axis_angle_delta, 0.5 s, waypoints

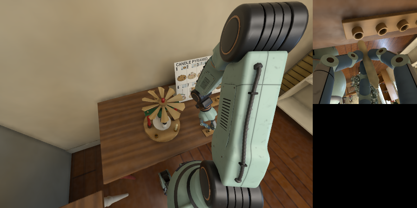R 202 -221 84, -46 -30 -84, -33 -81 47, 9, tips 0 -12 146, 13 7 146, -10 6 145. Base. Camera 41 186 725, 55 -19 -82, -33 -94 0

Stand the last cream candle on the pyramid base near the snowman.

position: 0.2 8.2 15.6; rotation: 0.27 -0.17 0.95 11.5; gripper: 0.0; thumb: 0.0 1.2 -0.7; index: -1.7 -1.2 -1.1; middle: 1.5 -0.6 -0.8
base: 0.0 0.0 0.0
